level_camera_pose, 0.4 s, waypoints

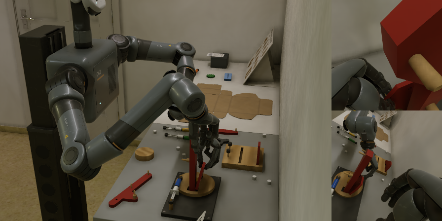R 96 605 1104, 0 100 0, 56 0 83, 30, tips 17 23 123, 26 70 125, 6 70 124, -13 40 67. L 128 796 1306, -28 86 -42, -95 -17 27, 3, tips 17 -37 123, 24 -56 124, 6 -55 124, -14 -43 56. Base. Camera 907, -1 41 91, 100 1 0
R524651526500600500556500583030t500500500i500500500m500500500r500500500 L532699577472586458405483527003t500500500i500500500m500500500r500500500 B500500500

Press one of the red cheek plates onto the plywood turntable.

L532700577471586459406483528000t505469485i499517492m500516491
